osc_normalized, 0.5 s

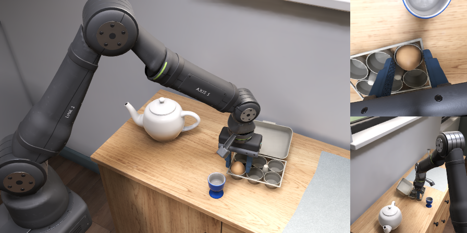R 413 -402 48, 0 0 -100, -16 99 0, 48. Camera -304 -677 883, 63 43 -65, 52 -85 -5

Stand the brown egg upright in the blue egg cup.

[0.000, 0.000, 0.000, 0.000, 0.000, 0.000, 0.26]
